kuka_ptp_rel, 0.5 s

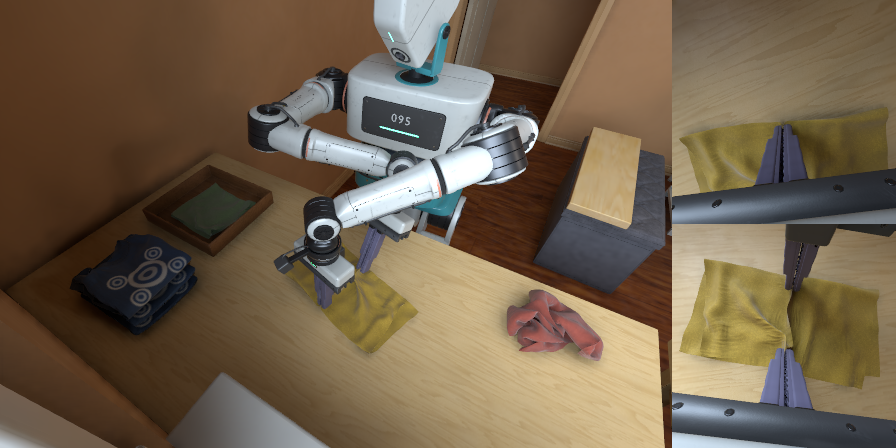R joints 97 1 -96 106 -103 94 -57, 397 35 29, 35 -12 -93, -31 -95 0, 2. L joints 111 -1 -125 68 -54 69 -143, 519 -4 17, 0 -1 -100, -31 -95 1, 2. Torso joints 206. Base. Camera 881 220 690, -62 -33 -71, -47 88 0

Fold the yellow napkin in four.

R: PTP_REL {A1 0.26, A2 1.63, A3 -0.08, A4 -1.83, A5 -0.17, A6 -0.88, A7 -3.37}
R: GRIP(0.0)
L: GRIP(0.4)
